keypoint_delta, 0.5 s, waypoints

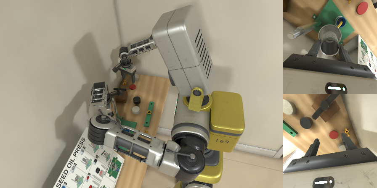R -151 930 992, 0 100 0, -81 0 58, 72. L -234 872 654, 0 100 0, 24 0 -97, 57. Base. Camera 1049, -5 74 68, 100 7 0

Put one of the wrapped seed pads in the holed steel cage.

R531545623501501508494499497 L500499500498500508503500491 B500500500
